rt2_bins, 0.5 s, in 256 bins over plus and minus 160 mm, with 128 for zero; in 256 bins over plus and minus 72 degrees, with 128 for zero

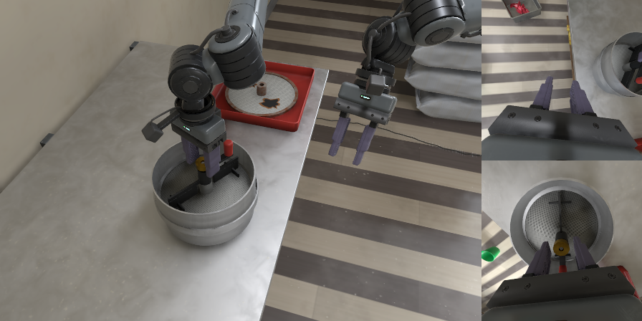R 648 -184 1005, 0 0 -100, -38 -93 0, 45. L 579 80 1046, 57 -12 -81, -20 -98 1, 35. Base. Camera 1120 71 1575, -64 -24 -73, -33 95 -2

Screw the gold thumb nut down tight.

0 122 122 150 135 117 127 133 128 128 128 128 128 128 159 128 128 128
